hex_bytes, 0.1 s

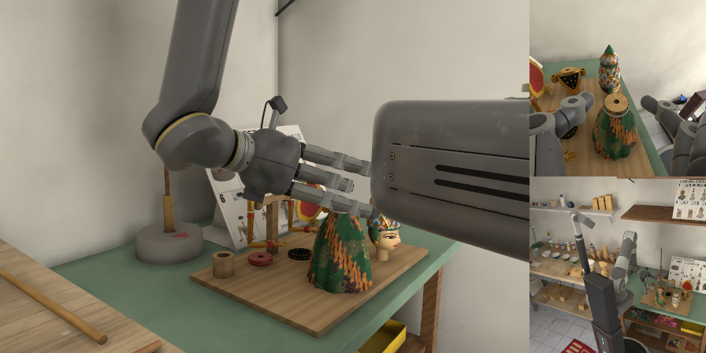R 105 141 691, 79 34 51, 55 0 -84, 63, tips 0 -44 176, 30 122 159, 0 42 178, -30 125 157. Base. Camera 347, 0 19 98, 100 0 0

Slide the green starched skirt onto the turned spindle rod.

7AF7FA870800800800947800800800800800800800800800800800800800800800
